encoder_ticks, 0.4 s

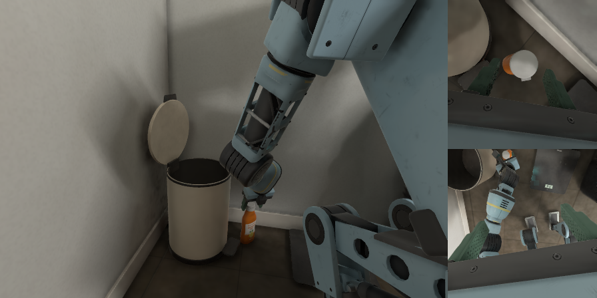R joints 143 -3 -74 85 -83 106 -90, 491 88 755, 0 0 -100, 0 -100 0, 110. L joints 68 12 -53 58 5 -49 57, 592 157 185, 42 5 -90, 14 -99 1, 66. Torso joints 96. Camera -207 456 729, 92 -19 -34, -19 -98 5
3680,2016,1205,3017,1104,3252,1025,110,2826,2187,1444,2709,2109,1486,2702,66,96

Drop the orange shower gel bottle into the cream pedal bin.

3680,2016,1205,3017,1104,3252,1025,110,2845,2157,1445,2623,2111,1537,2692,54,96
